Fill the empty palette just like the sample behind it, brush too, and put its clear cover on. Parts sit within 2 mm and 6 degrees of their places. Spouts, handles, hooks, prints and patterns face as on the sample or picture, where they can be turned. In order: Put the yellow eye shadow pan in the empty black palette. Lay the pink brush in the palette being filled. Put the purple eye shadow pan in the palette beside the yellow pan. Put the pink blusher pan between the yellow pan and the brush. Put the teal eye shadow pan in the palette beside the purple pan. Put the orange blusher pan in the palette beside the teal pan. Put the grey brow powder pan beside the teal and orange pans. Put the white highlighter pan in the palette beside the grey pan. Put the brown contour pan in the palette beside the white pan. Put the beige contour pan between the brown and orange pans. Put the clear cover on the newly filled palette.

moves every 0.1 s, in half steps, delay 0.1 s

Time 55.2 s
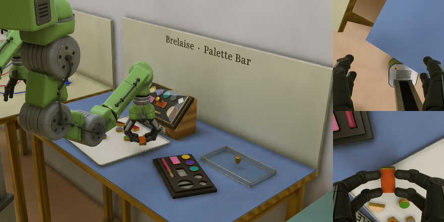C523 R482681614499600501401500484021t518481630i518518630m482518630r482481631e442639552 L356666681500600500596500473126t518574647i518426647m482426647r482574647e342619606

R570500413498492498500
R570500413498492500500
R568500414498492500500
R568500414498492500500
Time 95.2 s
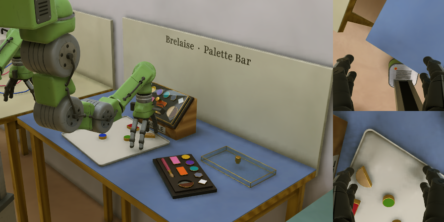C523 R482686634500600500465500406126t518427647i518573647m482573647r482427647e447636566 L356666681500600500596500473126t518574647i518426647m482426647r482574647e342620606

R487502476
R484498470
R480498467i500501499
R482500469
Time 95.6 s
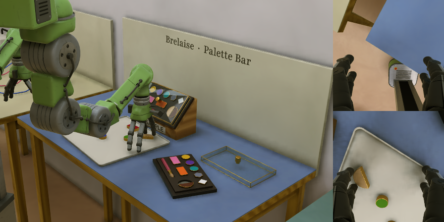C523 R479687630500600500465500406126t518427647i518572648m482573647r482427647e445637562 L356666681500600500596500473126t518574647i518426647m482426647r482574647e342620606

R487498476
R494490487
R497482496
R498480498
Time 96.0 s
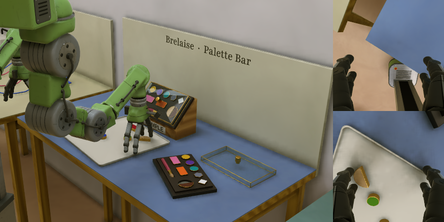C523 R477686626500600501465501406126t518427647i518573647m482573647r482427647e442639558 L356666681500600500596500473126t518574647i518426647m482426647r482574647e342620606

R500482498
R500488498
hold
hold
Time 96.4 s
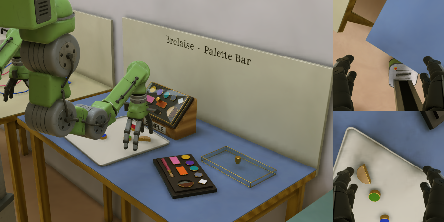C523 R477683626500600500465500406126t518427647i518573647m482573647r482427647e443637558 L356666681500600500596500473126t518574647i518426647m482426647r482574647e342620606

hold
R506500515500492500500t500505500i500494500m500495500r500505500
R511500536500484500500t500511500i500489500m500489500r500511500
R515500550500478500500t500511500i500488500m500489500r500511500
R517504555500474500500t500509499i500489499m500490499r500511499
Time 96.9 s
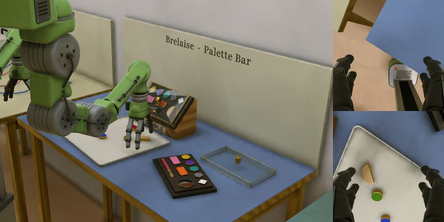C523 R478683630500600500470500405120t518432647i518567647m482568647r482432647e444636562 L356666681500600500596500473126t518574647i518426647m482426647r482574647e342620606

R514508544500480500500t500506500i500489500m500490500r500511500
R510508528502486498500t500505500i500488500m500489500r500511500
R505506511t500505500i500487500m500489500r500512500
Rt500507499i500488496m500489499r500511498
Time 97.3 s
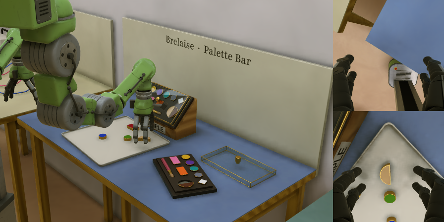C523 R481685639500600499485499401095t518442647i518553647m482555647r482446647e448633570 L356666681500600500596500473126t518574647i518426647m482426647r482574647e342620606

Rt500508500i500488491m500489495r500511494
Rt500508500i500487485m500488490r500512488
Rt500509499i500488488m500487485r500513486
Rt500509494i500489492m500489488r500511489
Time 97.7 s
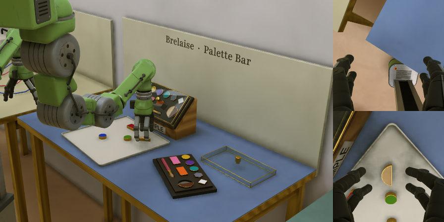C523 R482685640500600500485500401070t518451647i518537638m482540642r482461641e448633570 L356666681500600500596500473126t518574647i518426647m482426647r482574647e342620606

Rt500509491i500490497m500490493r500511494
Rt500509488i500494499m500490498r500510498
Rt500512489i500495500m500494500r500505500
Rt500510493i500496500m500495500r500504500
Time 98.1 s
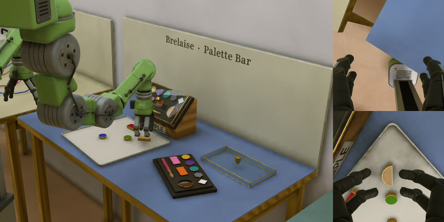C523 R482685640500600500485500401046t518463638i518525631m482527631r482475630e448633570 L356666681500600500596500473126t518574647i518426647m482426647r482574647e342620606

Rt500508496i500497500m500497500r500502500
Rt500507499
Rt500503499m500499499
Rt500503499i500496499m500496498r500503499
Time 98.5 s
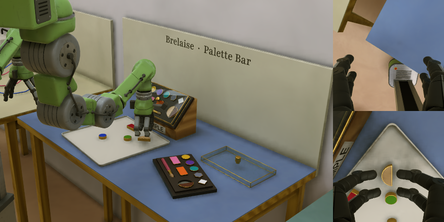C523 R482685640500600500485500401031t518474631i518521631m482522631r482478630e448633570 L356666681500600500596500473126t518574647i518426647m482426647r482574647e342620606

Rt500503500i500500501m500499500r500501500
R498502498t500502500i500498499m500497499r500503499
R498506498t500502501i500502501m500501501r500499501
R498506498t500501500i500501500
R500506498m500502501
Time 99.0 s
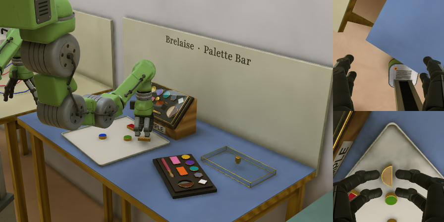C523 R482686640500600500485500401025t518478630i518519630m482519630r482481630e448633570 L356666681500600500596500473126t518574647i518426647m482426647r482574647e342620606

R500506498500502500500i500501500r500499500
R500506498
R498506498
R498506498
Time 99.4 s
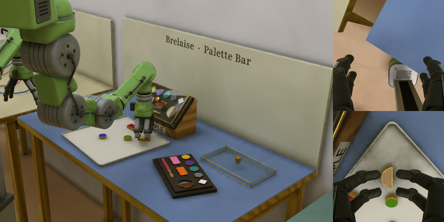C523 R482688640500600500484500401026t518479630i518521631m482521631r482479631e448634570 L356666681500600500596500473126t518574647i518426647m482426647r482574647e342620606

R498506498
R498506498
R498504498
R500502498
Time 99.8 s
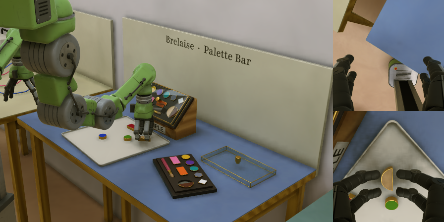C523 R482689640500600500485500401026t518479630i518521631m482521631r482479631e448635570 L356666681500600500596500473126t518574647i518426647m482426647r482574647e342620606

R500502498
hold
R498502498
hold
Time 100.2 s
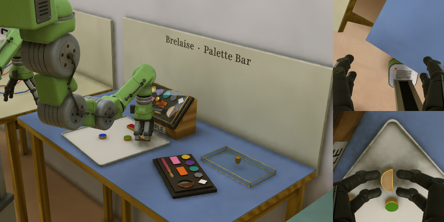C523 R482690640500600500484500401026t518479630i518521631m482521631r482479631e448635570 L356666681500600500596500473126t518574647i518426647m482426647r482574647e342620606

hold
hold
R500500498t500505500i500495500m500495500r500505500
hold
Ri500495500m500495500r500505500
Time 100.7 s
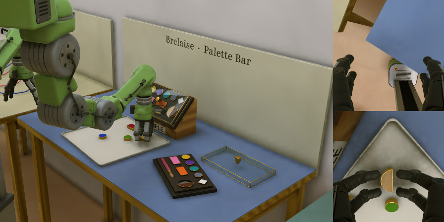C523 R482690640500600500485500401024t518480630i518520631m482520631r482479631e448635570 L356666681500600500596500473126t518574647i518426647m482426647r482574647e342620606

Rt500503500i500495500m500495500r500505500
Ri500495500m500495500r500505500
Rt500502500i500495500m500495500r500505500
R498500498t500499499i500498498m500498498r500503498
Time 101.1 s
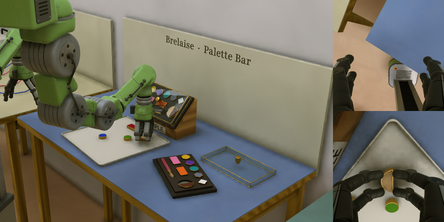C523 R482690640500600500484500401014t518485631i518514631m482515631r482485631e448635570 L356666681500600500596500473126t518574647i518426647m482426647r482574647e342620606

Rt500503497i500493495m500493495r500508495
Rt500506495i500489493m500489493r500512492
R500496498t500507496i500489494m500488494r500514492
R501478496
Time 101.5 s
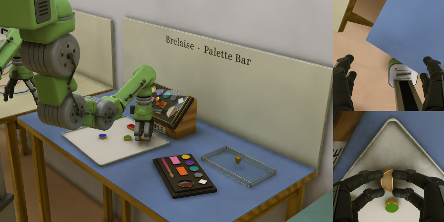C523 R482691640500600500484500401013t518484630i518514630m482514630r482485631e448635570 L356666681500600500596500473126t518574647i518426647m482426647r482574647e342620606

R503458490500498500500
R515452462500494500500
R527460431500490500500
R537476408500486500500
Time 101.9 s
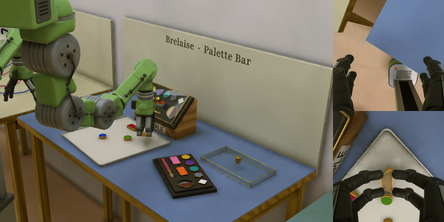C523 R484683635500600500487500401013t519484630i518514630m482514630r482485631e448633568 L356666681500600500596500473126t518574647i518426647m482426647r482574647e342620606

R542488397500484500500
R545496393498484502500
R547500393498484502500
R547500393498484500500
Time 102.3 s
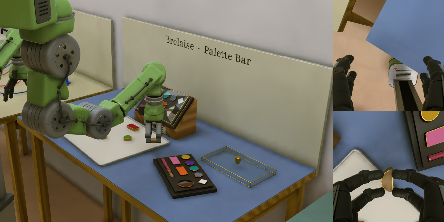C523 R493681614500600501498501400013t519484630i518514630m482514630r482485631e447634555 L356666681500600500596500473126t518574647i518426647m482426647r482574647e342620606

R545500393498484500500
R545500393498482500500
R545500391498482500500
R545500393498484498500
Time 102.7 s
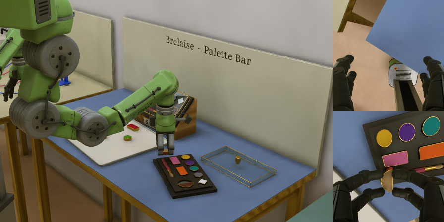C523 R502681592499600501511501401013t519484630i518514630m482514630r482485631e445634544 L356666681500600500596500473126t518574647i518426647m482426647r482574647e342620607

R545500393498484498500
R542500397498484500500
R539502404498486500500
R535504418498488500500
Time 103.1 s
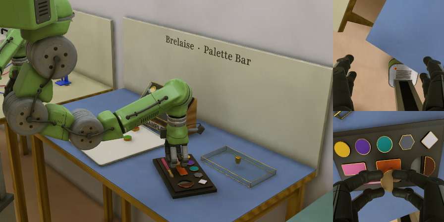C523 R512681570500600501522501402013t519484630i518514630m482514630r482485631e443633537 L356666681500600500596500473126t518574647i518426647m482426647r482574647e342620607

R527510433498490500500
R518512454498494500500
R510514473498496500500
R504508488
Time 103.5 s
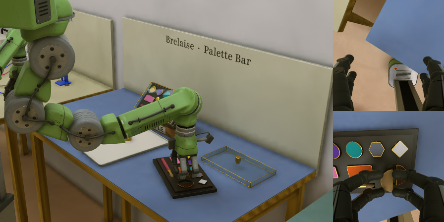C523 R517683558499600500528500404013t519484630i518514630m482514630r482485631e444633534 L356666681500600500596500473126t518574647i518426647m482426647r482574647e342620607

Ri500489495r500514491
R498498498500500498500
hold
hold
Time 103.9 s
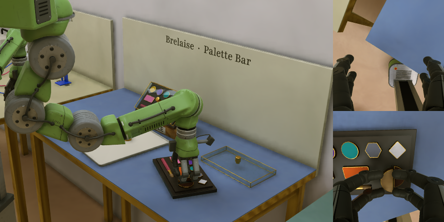C523 R517684557500600500529500404013t519485630i518514631m482514630r482485631e445633534 L356666681500600500596500473126t518574647i518426647m482426647r482574647e342620607

R498504500500502500500
R498508500
R500510500500502500500
R500508500
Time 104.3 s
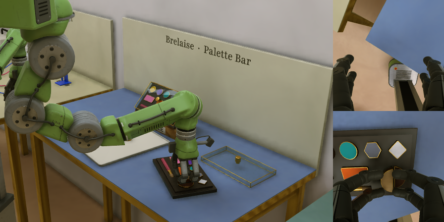C523 R517685557500600500528500404013t519485630i518514631m482514631r482485631e444634534 L356666681500600500596500473126t518574647i518426647m482426647r482574647e342620607

R498508500
R498506498
hold
R498500498
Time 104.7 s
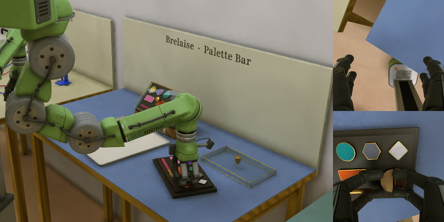C523 R517687557500600500527500404013t519485630i518514631m482514631r482485631e444635534 L356666681500600500596500473126t518574647i518426647m482426647r482574647e342620607

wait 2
Rt500505497i500491495m500491495r500511493
R498496498t500502499i500497499m500497499r500504498
Rt500499500i500501500m500501500r500499500
R500494498t500498500
R500482500500502500500t500497500i500503500m500503500r500497500
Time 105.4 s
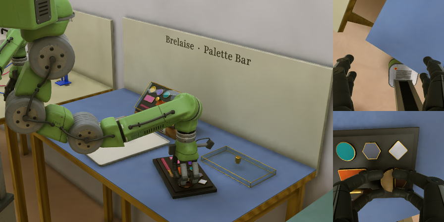C523 R517687557500600500527500404013t519485630i518514631m482514631r482485631e444635534 L356666681500600500596500473126t518574647i518426647m482426647r482574647e342620607

R502468502500506500500t500495500i500506500m500506500r500495500
R511458508500516500500t500494500i500508500m500508500r500493500
R526454516500530500500
R548460533500542500500
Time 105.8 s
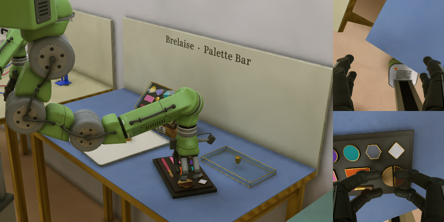C523 R518682558500600500522500402023t519479630i518519631m482519631r482481631e446632535 L356666681500600500596500473126t518574647i518426647m482426647r482574647e342620607

R570472548500552500500
R583484558500558500500
R589492560502558498500
R589498560502558498500
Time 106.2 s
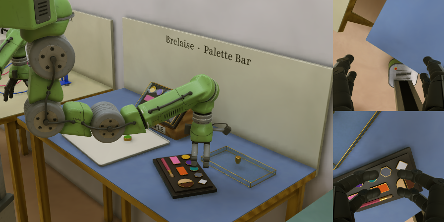C523 R532676567499600499486499401030t519477630i518523631m482523631r482477631e461629541 L356666681500600500596500473126t518574647i518426647m482426647r482574647e342620607

R589498560500560498500
R583498558500558498500
R577498555501554496500
R567502545503546496500
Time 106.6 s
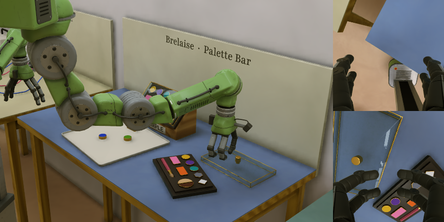C523 R551676580498600499447498416030t519477630i518523631m482523631r482477631e481623551 L356666681500600500596500473126t518574647i518426647m482426647r482574647e342620606

R554504537503538496500
R537508525501526496500
R522510515501516496500
R507508505
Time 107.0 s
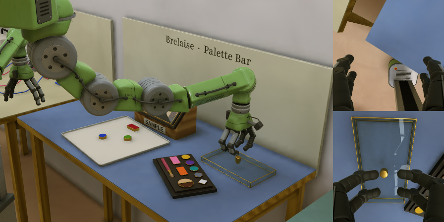C523 R563677588499600499425499434030t519477630i518523631m482523631r482477631e492615557 L356666681500600500596500473126t518574647i518426647m482426647r482574647e342620606

R500502500502502498500
hold
hold
hold
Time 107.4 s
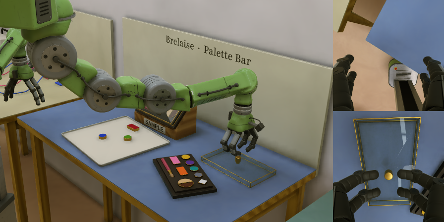C523 R564678589500600500423500436030t519477630i518523631m482523631r482477631e494614558 L356666681500600500596500473126t518574647i518426647m482426647r482574647e342620606

hold
R496498499
R494496499
R494496499
hold
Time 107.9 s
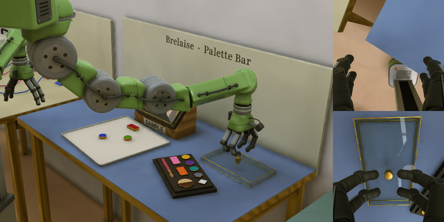C523 R564678590500600500423500436030t519477630i518523631m482523631r482477631e493614558 L356666681500600500596500473126t518574647i518426647m482426647r482574647e342620606

hold
Rt500500501i500501500
Rt500490506i500510506m500510506r500490506
Rt500465512i500536513m500536513r500464513
Rt500443505i500563505m500563505r500437505
Rt500435490i500567492m500567492r500433492
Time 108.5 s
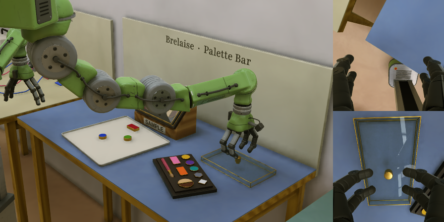C523 R564678590500600500423500436070t519456640i518543642m482543641r482457642e493614558 L356666681500600500596500473126t518574647i518426647m482426647r482574647e342620606

Rt500455486i500545487m500545487r500455487
Ri500524488m500524488r500476488
Rt500493495i500509494
hold
